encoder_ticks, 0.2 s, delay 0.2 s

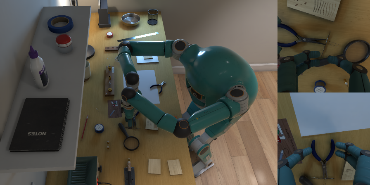R joints 103 64 -58 115 -88 97 103, 471 -144 20, -4 3 -100, -87 49 5, 57, tips 0 -38 136, 12 36 137, -12 37 137. L joints 118 28 -62 73 -98 101 136, 562 -43 41, 0 0 -100, 40 92 0, 16, tips 0 17 130, 12 -16 131, -12 -16 131. Torso joints 277. Base. Camera 1008 780 1294, -36 -58 -73, -86 51 1
3222,2779,1392,3353,1046,3150,3225,57,0,-38,136,12,36,137,-12,37,137,3390,2368,1348,2881,929,3199,3593,16,0,17,130,12,-16,131,-12,-16,131,277,0,0,2048

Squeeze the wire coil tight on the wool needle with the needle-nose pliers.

3222,2779,1392,3352,1046,3150,3225,57,0,-38,136,12,36,137,-12,37,137,3385,2367,1344,2882,925,3193,3594,16,0,17,130,12,-15,131,-12,-16,131,277,0,0,2048
